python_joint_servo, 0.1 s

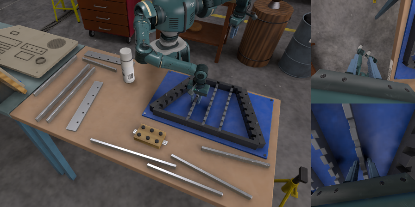R joints 86 29 -96 77 -92 82 100, 541 -151 28, 0 0 -100, -78 -62 0, 28. L joints 124 65 -102 129 112 -96 86, 325 246 209, 0 0 -100, 38 -92 -1, 28. Torso joints 469. Base. Camera 1159 -727 936, -58 31 -75, 47 88 0
right.servo_j([1.500, 0.500, -1.674, 1.344, -1.600, 1.424, 1.748])
right.gripper.move(0.028)
left.servo_j([2.157, 1.141, -1.787, 2.251, 1.959, -1.674, 1.494])
left.gripper.move(0.028)
torso.move(0.469)
base.move(0.000, 0.000, 0.000)

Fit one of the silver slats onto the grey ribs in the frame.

right.servo_j([1.510, 0.503, -1.670, 1.349, -1.594, 1.435, 1.749])
